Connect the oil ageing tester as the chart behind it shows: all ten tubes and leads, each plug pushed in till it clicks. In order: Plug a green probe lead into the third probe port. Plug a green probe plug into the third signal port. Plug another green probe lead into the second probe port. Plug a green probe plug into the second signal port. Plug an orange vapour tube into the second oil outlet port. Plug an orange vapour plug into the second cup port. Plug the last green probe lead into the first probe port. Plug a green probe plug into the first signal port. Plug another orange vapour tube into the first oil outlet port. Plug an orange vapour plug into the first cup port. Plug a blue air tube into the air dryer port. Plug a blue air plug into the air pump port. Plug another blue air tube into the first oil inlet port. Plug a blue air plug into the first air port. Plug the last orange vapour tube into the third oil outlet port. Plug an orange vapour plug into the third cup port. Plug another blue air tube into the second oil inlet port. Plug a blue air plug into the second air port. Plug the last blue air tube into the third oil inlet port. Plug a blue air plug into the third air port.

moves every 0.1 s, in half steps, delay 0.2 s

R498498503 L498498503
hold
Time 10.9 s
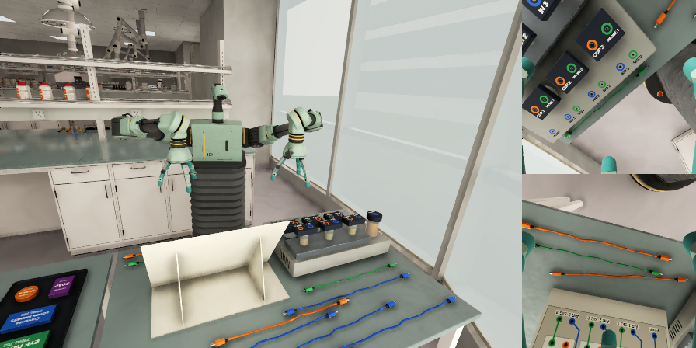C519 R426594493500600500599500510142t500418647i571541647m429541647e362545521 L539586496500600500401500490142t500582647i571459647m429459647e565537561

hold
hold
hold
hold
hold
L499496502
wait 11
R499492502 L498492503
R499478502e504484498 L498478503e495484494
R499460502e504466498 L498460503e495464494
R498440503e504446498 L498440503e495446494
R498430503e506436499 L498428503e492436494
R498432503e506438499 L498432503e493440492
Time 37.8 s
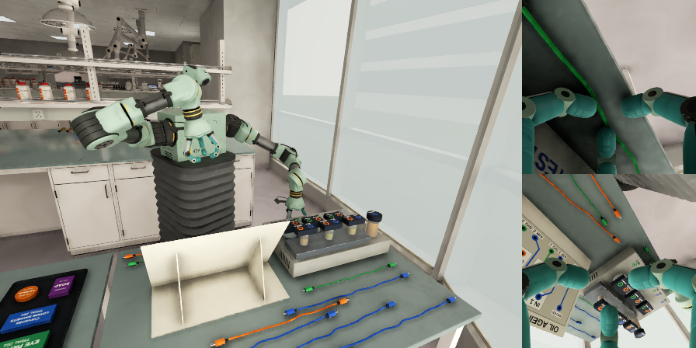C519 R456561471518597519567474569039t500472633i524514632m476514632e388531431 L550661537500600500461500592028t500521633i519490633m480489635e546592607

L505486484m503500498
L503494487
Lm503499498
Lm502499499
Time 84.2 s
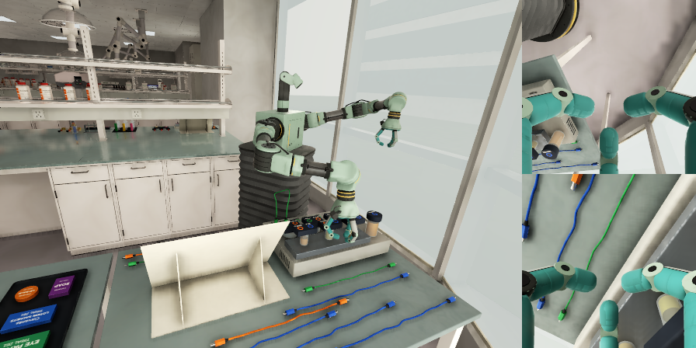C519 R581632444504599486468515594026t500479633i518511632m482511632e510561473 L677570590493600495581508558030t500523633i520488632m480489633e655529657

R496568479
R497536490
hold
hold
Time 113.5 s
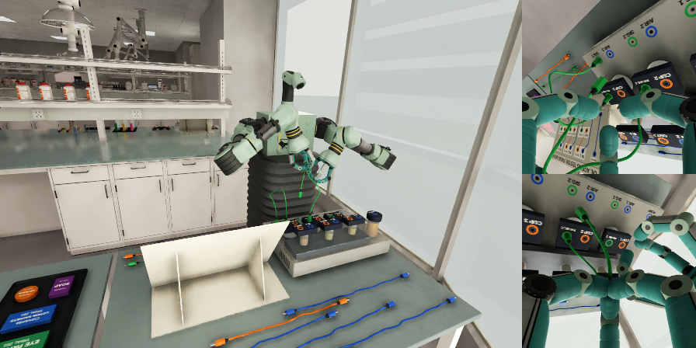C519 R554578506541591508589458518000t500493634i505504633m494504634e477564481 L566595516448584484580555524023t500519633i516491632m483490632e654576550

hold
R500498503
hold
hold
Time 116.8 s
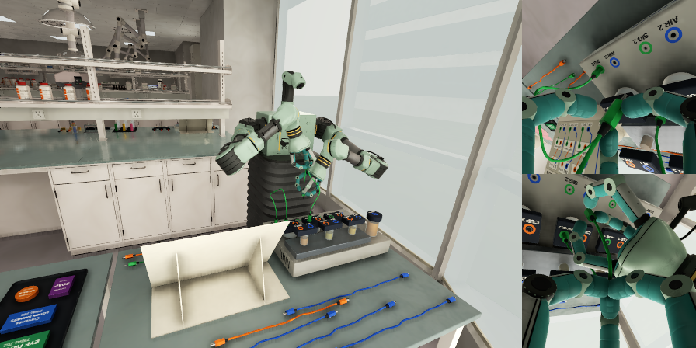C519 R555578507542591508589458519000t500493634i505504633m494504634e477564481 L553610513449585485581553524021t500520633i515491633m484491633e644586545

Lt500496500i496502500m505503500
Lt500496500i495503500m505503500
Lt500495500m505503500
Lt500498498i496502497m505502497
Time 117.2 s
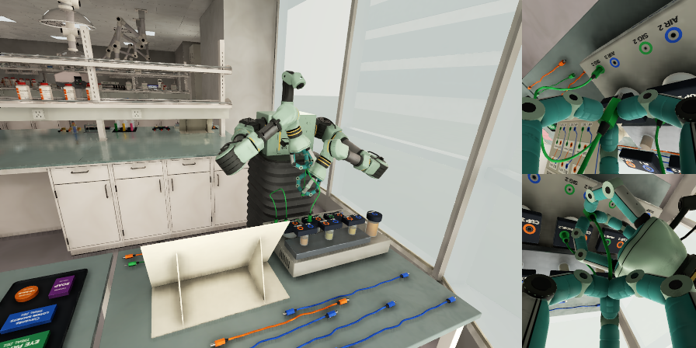C519 R555578506542591508589458519000t500493634i505504633m494504634e477564481 L553610513449585485581553524013t500516633i512493633m488493634e644586545

Lt500492493i488507489m513507488
Lt500487489i481511482m520511481
Lt500485489i480511481m521511480
Li480511483m520510483
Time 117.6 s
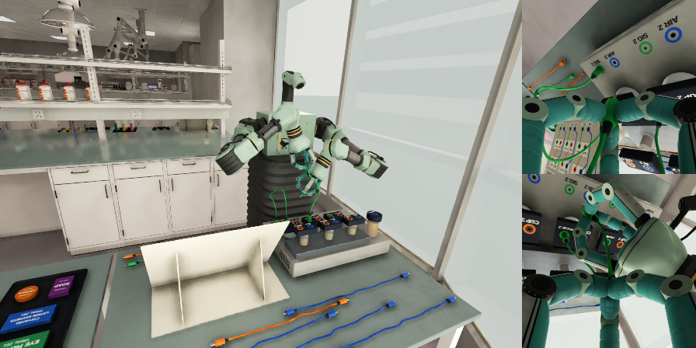C519 R555578507542591508589458519000t500493634i505503633m494504634e477564481 L553610513449585485581553524008t500514632i510495631m491495631e644586545

Rt500516486i481489481m520488479
Rt500503494i494496491m507495489
Rt500489498i510505498m491504497
Rt500485499i516509500m485508499
Rt500483501i516509503m483509502
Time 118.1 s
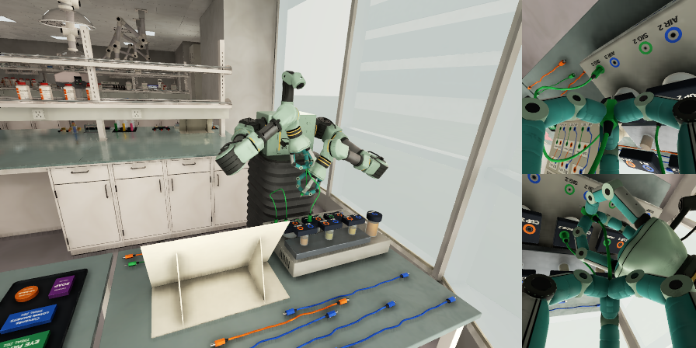C519 R555578507542591508589458519000t500491632i506503630m494504631e477564481 L553610513449585485581553524008t500514632i510494631m491495631e644586545

Rt500491501i509506502m490506502
Rt500497500i503502501 L502496501
hold
hold
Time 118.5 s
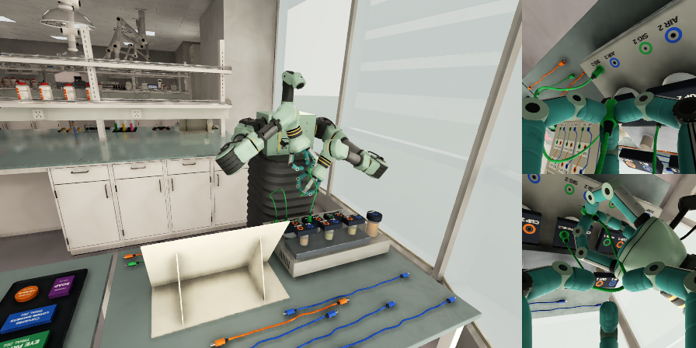C519 R555578506542591508589457519033t500476633i520512633m479512633e477564481 L553610513449585485581553524008t500514632i511495631m491495631e644586545

Rm501500500
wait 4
R498496503
R490494503
R480490500
R467486497499500502500
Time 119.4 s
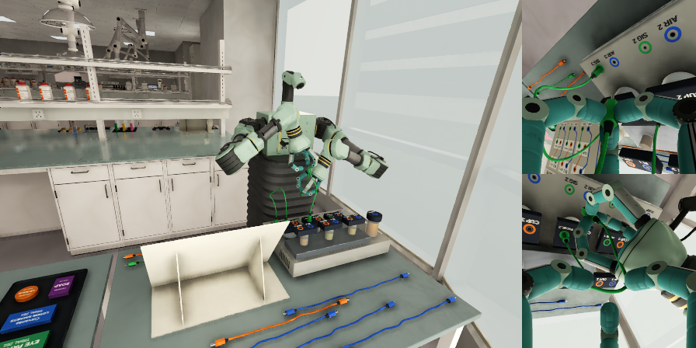C519 R554577507542591508589458519032t500476633i521512633m479512633e477564481 L554610513449585485581553524008t500514632i511495631m491495631e644586545

R458486493498500506500
R453486492497500513500
R453492492495498524500 Lt500485488i480510483m519510484
R456496494493496532500
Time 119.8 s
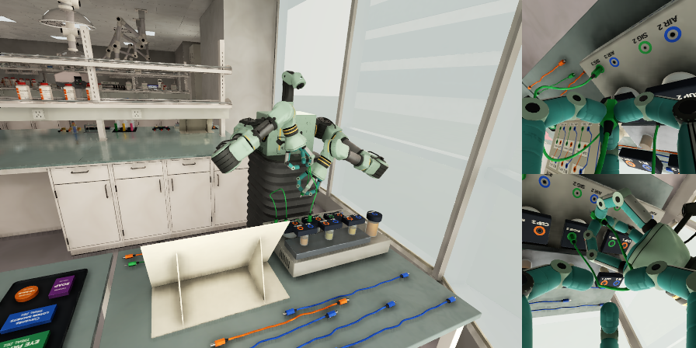C519 R547576505538592508590461519032t500476633i521512633m479512633e472562482 L553610513449585485581553524008t500514632i511495631m491495631e644586545

R459500494490494540500 L500498503
R461502495490494543500
R466500494491494538500
R474500498494496531500
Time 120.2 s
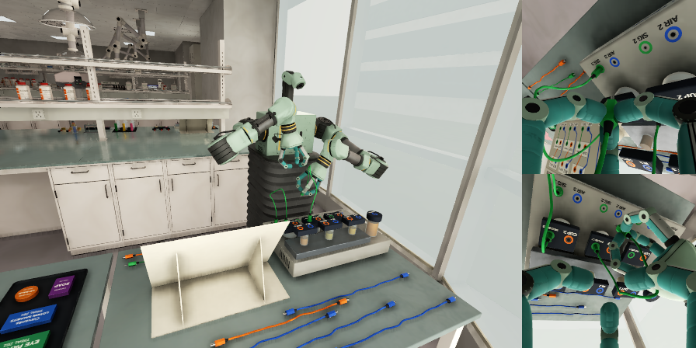C519 R541576504521598504595479523032t500476633i521512633m480512633e471552482 L553610513449585485581553524008t500514632i510494631m491495631e644586545

R483500499495498519500
hold
hold
hold
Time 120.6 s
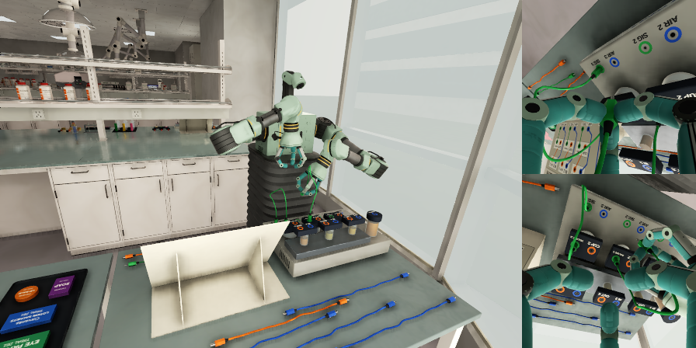C519 R537577503507600501597493525032t500476633i521512633m480512633e472545482 L554610513449585485581553524008t500514632i510494631m491495631e644586545

hold
R487494497500496500500t500502499i497498499m502498499
R469490491500494500500t500507497i491494495m509494495 L500498503
R436484478501488498500t500502499i497498498m503498498 L500502503501500496500
R408486469501482498500t500507497i491495495m509495495 L501508506500500490500
R386500465501474498500t500499502i503502503m497502503 L501516506503500480500
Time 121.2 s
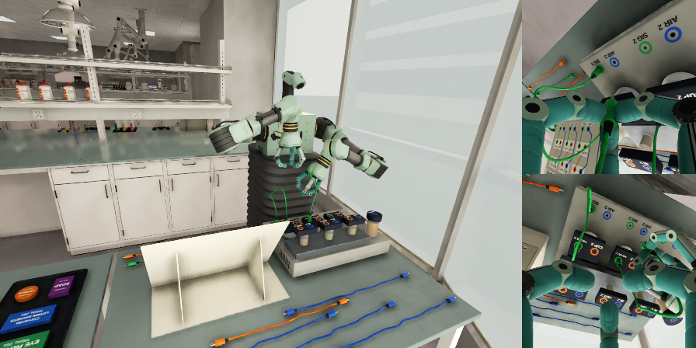C519 R534576502507600502596493527022t500480631i516509630m484509630e467544483 L554610513449585485581553524008t500514632i510494631m491495631e644586545

R376520465498466499500 L502526507505498471500
R374544471497460500500 L504532508506498462500
R375562475496454502500 L504538508506498459500
R379572477496452502500t500499500 L507540508507498458500
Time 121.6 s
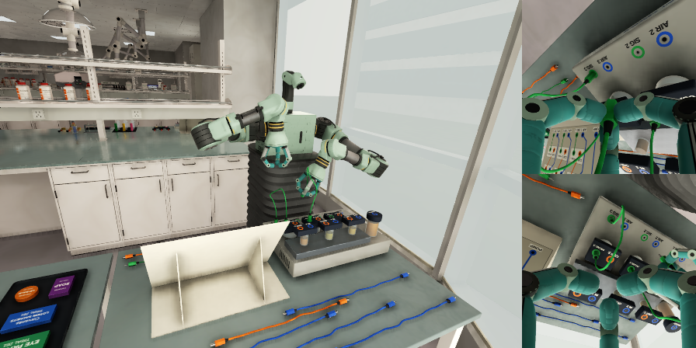C519 R514578495508600503590492543024t500480633i517510632m483510632e445545491 L554614514461591487587541526008t500514632i510494631m491495631e641581541

R379576477496450502500 L508544509506498459500
R380576479495450504500 L507552508506498466500
R379576480495450504500 L500562507503500477500t500485487i479510483m519509485
R379576480495450504500 L489566501501500486500
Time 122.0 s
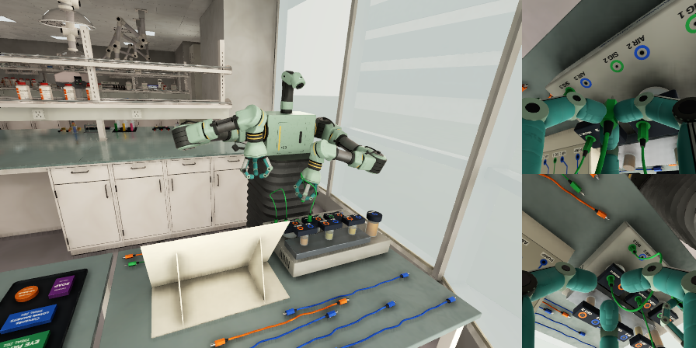C519 R494590491507600503575493566026t500479632i518510633m482511633e425550506 L556622514482598490594520528008t500514632i510494631m491495631e634575534

R377576479496450502500 L478562496
R379576477496448502500 L475546493
R379576477496448502500 L478530493
R379576477495448504500 L485516496
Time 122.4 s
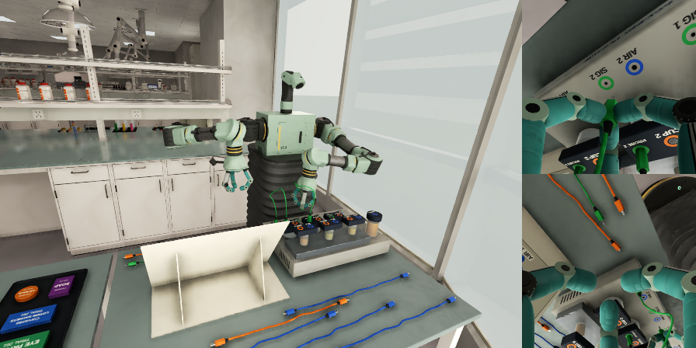C519 R477601487505600503557495582026t500479632i518510633m482511633e412552522 L554631514488599491595514528008t500513632i510494632m491495632e629579532

R379576480495450504500
R379576480495450504500
R379576480496450502500
R377576479498450503500
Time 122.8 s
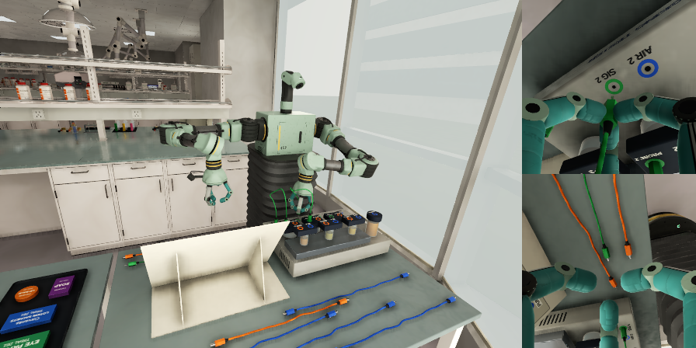C519 R458614483503600502532497595026t500479632i518510633m482511633e406551534 L551634513489599491595514528008t500513632i510494632m491495632e627581532

R377576476498450503500
R379576477498450503500
R379576477496450502500 Lt500484489i478512481m521512481
R382574480496450502500
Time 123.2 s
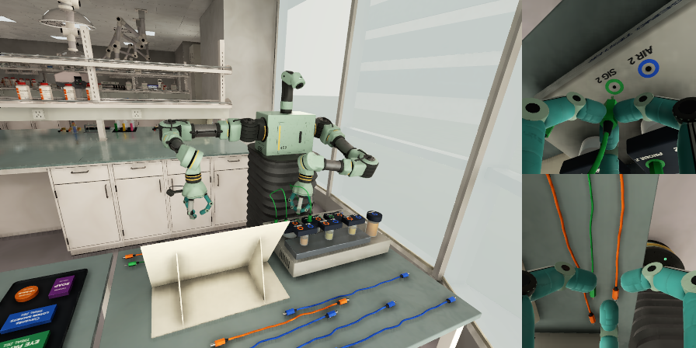C519 R438627479502600502504498600026t500479632i518510633m482511633e404550539 L551634513488599491595514528008t500513632i510494632m491495632e627581532

R388568482495454504500
R410554486496462505500
R435538490498472503500 Lt500484487i478513480m522513480
R464520495
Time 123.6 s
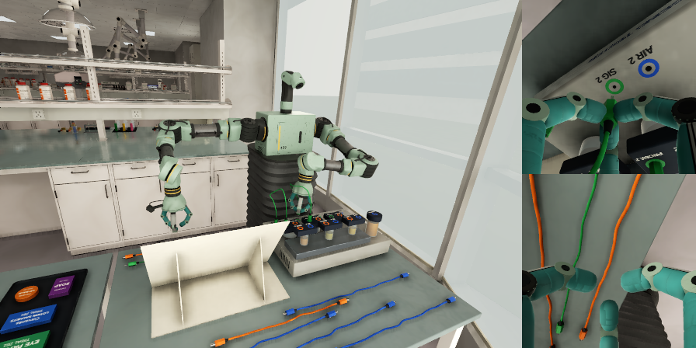C519 R419639475501600501478500598026t500479632i518510633m482511633e404551538 L551634513488599491595514528008t500513633i510494632m491495632e627581532

R484508498499492502500
hold
hold
hold
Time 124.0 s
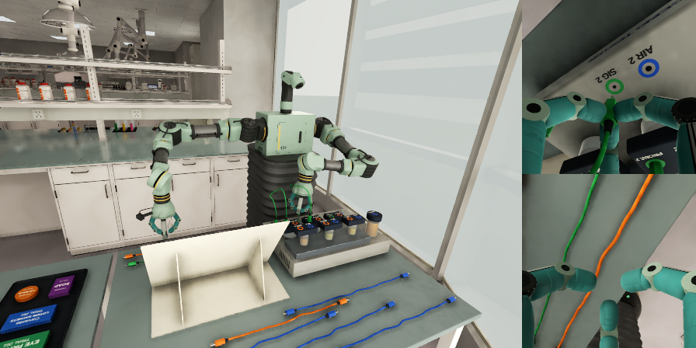C519 R412644474500600500469500595026t500479632i518510633m482511633e405552537 L551634513488599491595514528008t500513633i510494632m491495632e627581532

hold
hold
L503496502
R503494502
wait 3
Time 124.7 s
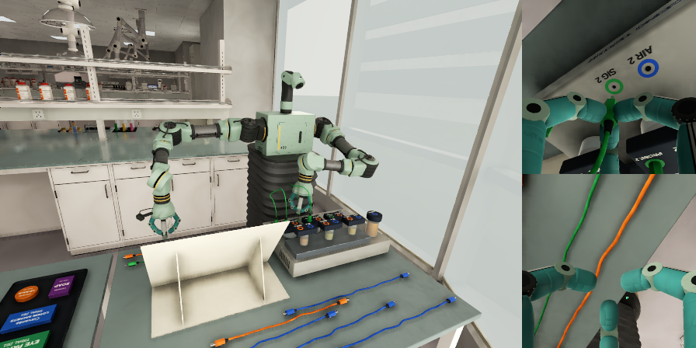C519 R413644474500600500468500595026t500479632i518510633m482511633e405552537 L551634513488599491595514528008t500513633i510494632m491495632e627581532

hold
R500508503 L502504501504500501500
R500522503 L502510501509500502500
R500546503500502500500 L502514501509500502500
R500566503 L502516501
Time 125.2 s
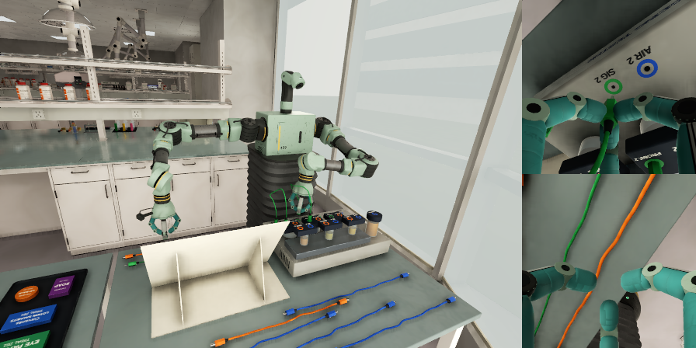C519 R413645474500600500468500595026t500479632i518510633m482511633e405552536 L551635513488599493595513528008t500513633i510495632m491495632e627581532

R499576504 L500514503
R499574504 L500514503
R499560504 L500512503
R500544503 L500512503500500500500
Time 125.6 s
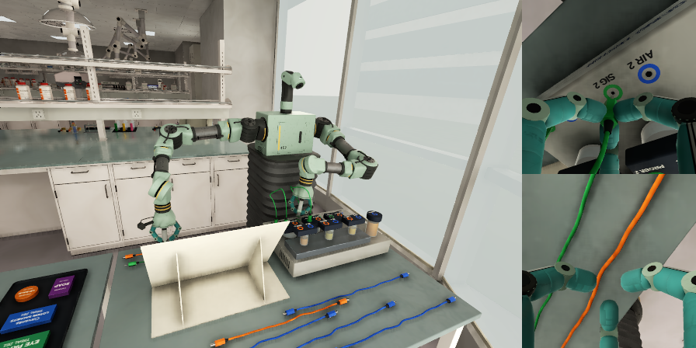C519 R412656474500600500469500595026t500479632i518510633m482511633e407556532 L551637513488599495595513529008t500513633i510495632m491495632e627583533

R500526503 L500510503
R503514502 L500510503
hold
R502500501 L500504503
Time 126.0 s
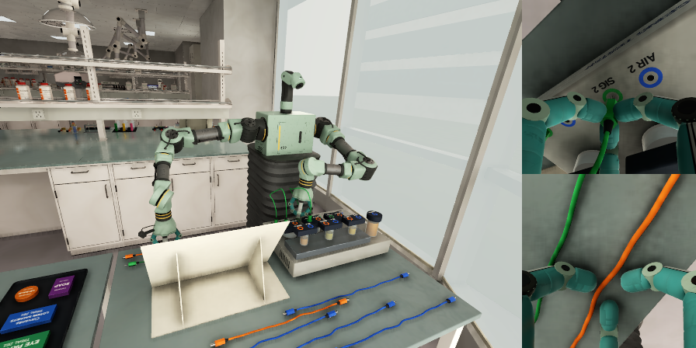C519 R412662474500600500469500595026t500479632i518510633m482511632e408559529 L551639513488599495595513529008t500513633i510495632m491495632e627584533

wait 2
Rt500505500i496498500m504497500 L500510503
R502502501 L500518503
Rt500505500i496498500 L500526503
R500500503t500503500i496498500m504498500 L500526503
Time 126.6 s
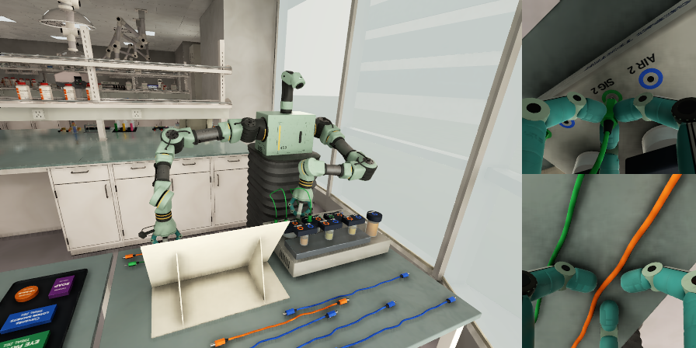C519 R412663474500600500469500595019t500483632i515509632m485509632e408559529 L551641513488599495595513528008t500513632i510494632m491495632e627585534

Rt500503501i496498501m504498501 L502524504
Rt500503501i496498501 L500518503
Rt500504501i496498501m504498501 L500506503
Rt500504500i496497500m504498500 L500502503
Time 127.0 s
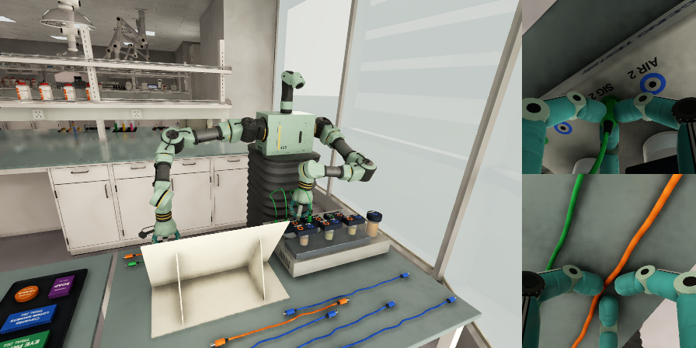C519 R412662474500600500469500595010t500487632i511507632m489506632e408559529 L551642513488599495595513528008t500513632i510494632m491495632e626586534

Rt500504500i496497500m504498500 L500500503
Rt500505500i496497500m504497500
Rt500505500i498498500m504497500
Rt500501499i499499499m501499499
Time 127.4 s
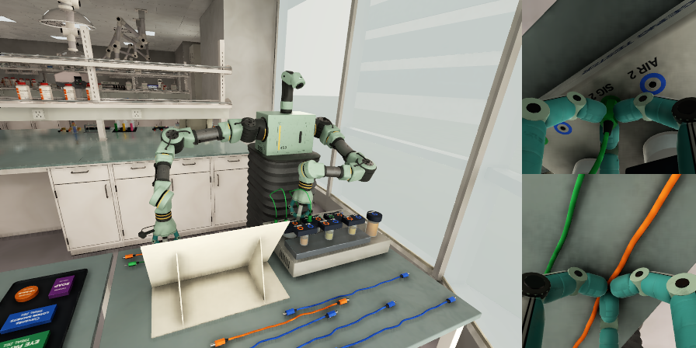C519 R412662474500600500469500595004t500490633i508505633m492505633e408559529 L551642513488599495595513528008t500513632i510495632m491495632e626586534

Rt500508494i490493492m510494492
Rt500514489i482489484m518489484
Rt500518485i477486477m522487477
Rt500518486m522487478
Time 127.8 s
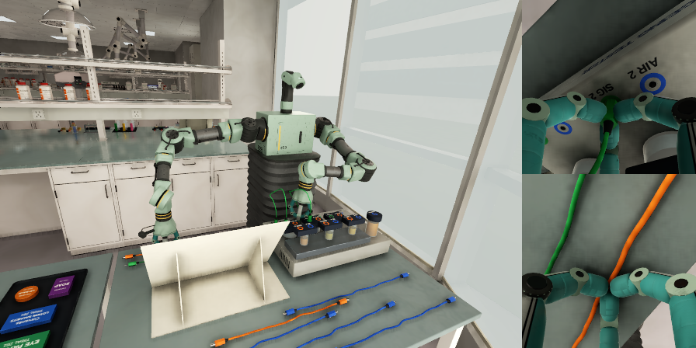C519 R412662474500600500469500595002t500491633i508505633m493505633e408559529 L551642513488599495595513529008t500513632i510495632m491495632e626586534

Ri478487478
hold
Lt500484488i478512481m522512480
R502494504 L500498503t500489492i485508487m515508487
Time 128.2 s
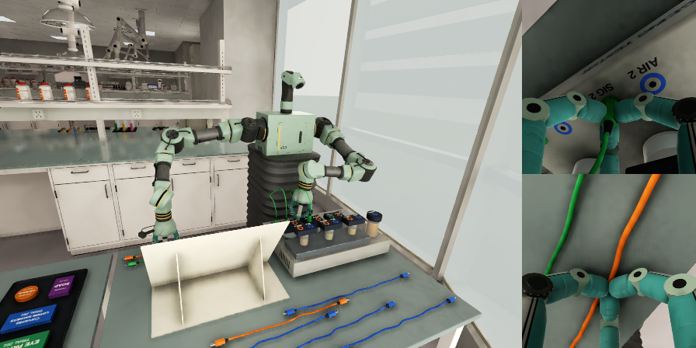C519 R412662474500600500469500595001t500491633i507505633m493505632e408559529 L551642513488599495595513528008t500513632i510495632m491495632e626586534

R502482504 Lt500499497i497501496m502501496
R502460501 Lt500506500i506496500m493496500
R502434501 L502496504t500506501i507495501m492495501
R503406502 L502490504t500506501i507495502m492494502
R502388504500504500500 L504480505t500502501i503498501m496497501
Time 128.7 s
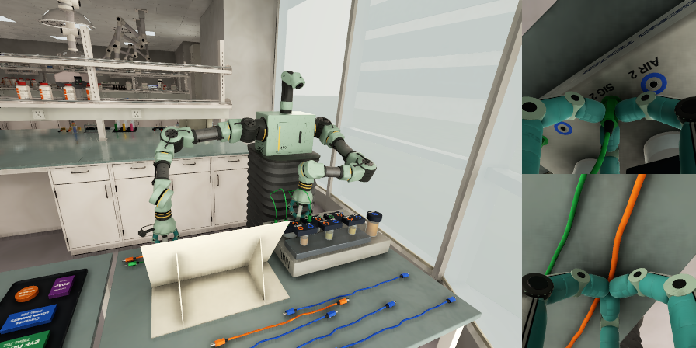C519 R412658474500600500469500595001t500492633i507505633m493505633e407557531 L551642513488599495595513529017t500518632i514492632m486493632e626586534

R500378503500512500500 L509468505500496500500m499499500
R500378503501522498500 L520456507500490500500t500499500m501501500
R500384503501534498500 L536448512500478500500
R502390504501542498500e489488527 L549442518500468500500
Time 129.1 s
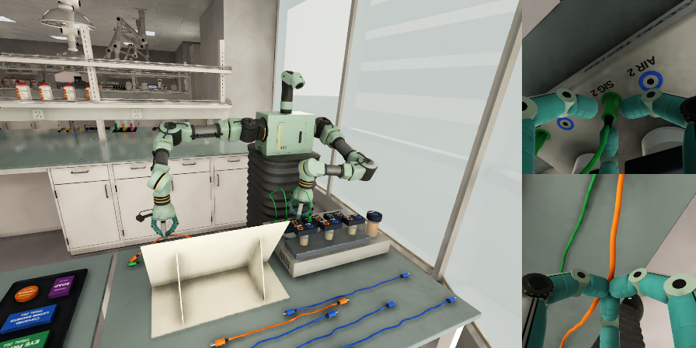C519 R412640474500600500474500597001t500492633i507505633m493505633e404551538 L552638513488599495594513530024t500520633i517490633m482490633e628584534

R502394504500548500500 L552434517500458500500
R503396502500550500500 L545426514500456500500
R502396501500550500500 L527408511500462500500
R502396501500548500500 L512392507500472500500
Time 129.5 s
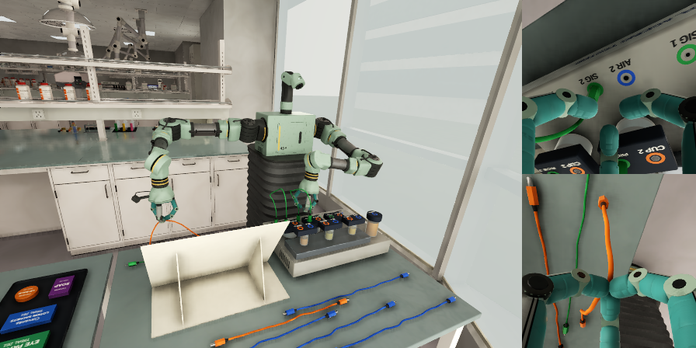C519 R412623474500600500498500600001t500492633i507505633m494505633e402548543 L560629515489599493586513548023t500519633i517490633m483490633e634580535

R500398503500548500500 L505376504500482500500
R500400503500546500500 L502374504
R500406503500540500500 L502394504
R502414504500530500500 L502422504
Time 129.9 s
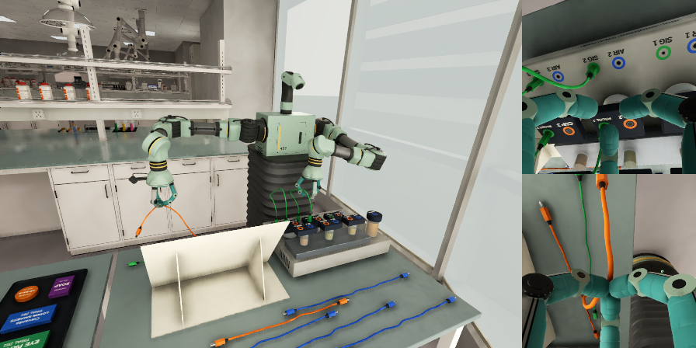C519 R412605474500600499528501596000t500492633i507505633m494505632e402546545 L561608516490599491579514560023t500519633i517490633m483491633e635569532

R502434504 L500456503
R503454502
hold
hold
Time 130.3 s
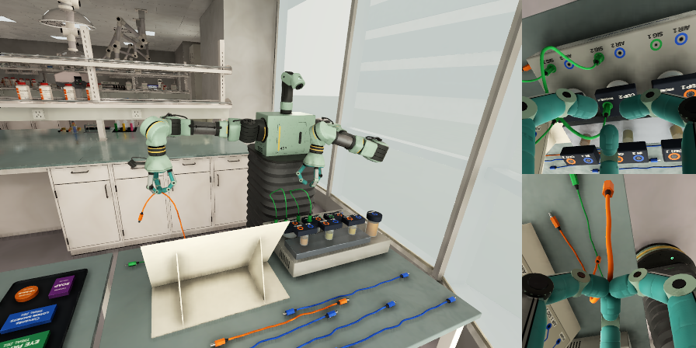C519 R412596474500600499537501593000t500492633i507505633m494505632e402545544 L561601516490599491579513560023t500519633i517490633m483491633e634562531

hold
L502498504
hold
hold
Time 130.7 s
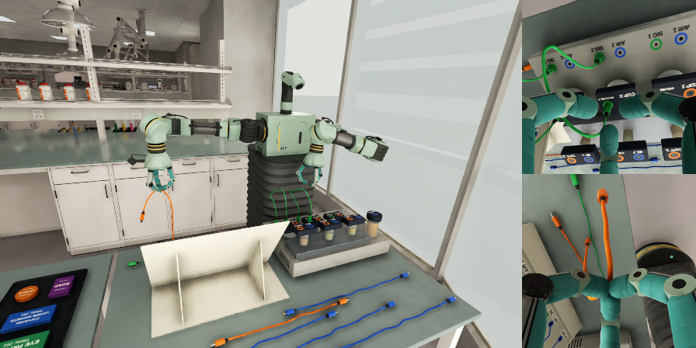C519 R412595474500600500537500593000t500492633i507505633m494505632e402545544 L561601516490599491579513560023t500519633i517490633m483491633e634562531

hold
hold
hold
hold
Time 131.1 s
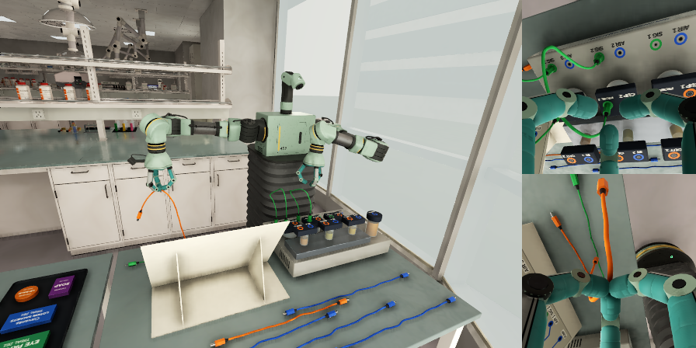C519 R412595474500600500537500593000t500492633i507505633m494505632e402545544 L561601516490599491579513560023t500519633i517490633m483491633e634562531

hold
hold
hold
hold
